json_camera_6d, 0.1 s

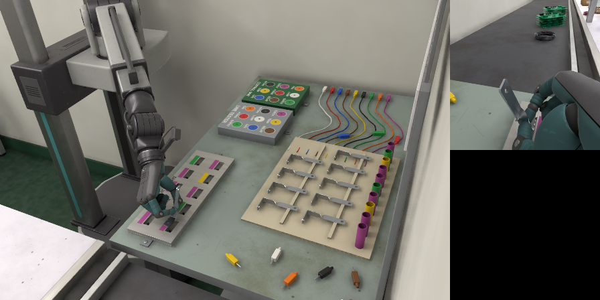R -114 153 984, 61 77 18, -48 54 -70, 0, tips 18 41 103, 21 52 102, 7 33 70, -8 29 64, -17 31 56. Base. Camera 1517, -7 -82 -57
{"arm": {"position": [-0.114, 0.153, 0.984], "rotation": [0.635, -0.337, -0.695, -0.478, 0.536, -0.696], "gripper": 0.000, "thumb": [0.018, 0.041, 0.103], "index": [0.021, 0.052, 0.102], "middle": [0.007, 0.033, 0.070], "ring": [-0.008, 0.029, 0.064], "little": [-0.017, 0.031, 0.056]}, "base": [0.000, 0.000, 0.000]}

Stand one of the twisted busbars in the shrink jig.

{"arm": {"position": [-0.113, 0.157, 0.987], "rotation": [0.639, -0.341, -0.690, -0.471, 0.536, -0.700], "gripper": 0.000, "thumb": [0.021, 0.052, 0.095], "index": [0.022, 0.044, 0.096], "middle": [0.007, 0.032, 0.071], "ring": [-0.008, 0.029, 0.063], "little": [-0.016, 0.031, 0.057]}, "base": [0.000, 0.000, 0.000]}
